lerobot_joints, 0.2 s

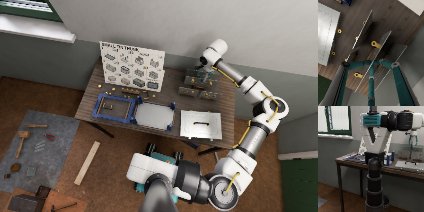R joints 92 29 -93 88 90 -88 54, 647 -105 133, 0 0 -100, 100 10 0, 0, tips 0 -5 199, 5 4 199, -4 4 199. Torso joints 400. Base. Camera 45 10 1049, 34 11 -93, 29 -96 0
{"j1.pos": 91.6, "j2.pos": 28.8, "j3.pos": -92.8, "j4.pos": 88.4, "j5.pos": 90.4, "j6.pos": -87.5, "j7.pos": 54.2, "grip.pos": 0, "thumb_x.pos": 0.0, "thumb_y.pos": -5.5, "thumb_z.pos": 199.3, "index_x.pos": 4.9, "index_y.pos": 3.8, "index_z.pos": 198.6, "middle_x.pos": -3.6, "middle_y.pos": 3.9, "middle_z.pos": 199.0, "t1.pos": 400.3, "forward.pos": 0.0, "left.pos": 0.0, "turn_left.pos": 0.0}

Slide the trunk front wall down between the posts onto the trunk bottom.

{"j1.pos": 95.9, "j2.pos": 29.1, "j3.pos": -90.8, "j4.pos": 90.6, "j5.pos": 94.2, "j6.pos": -91.6, "j7.pos": 56.0, "grip.pos": 9, "thumb_x.pos": 0.0, "thumb_y.pos": 12.8, "thumb_z.pos": 191.9, "index_x.pos": -9.7, "index_y.pos": -9.5, "index_z.pos": 190.6, "middle_x.pos": 12.4, "middle_y.pos": -11.0, "middle_z.pos": 189.9, "t1.pos": 399.7, "forward.pos": -0.1, "left.pos": -0.3, "turn_left.pos": 0.0}
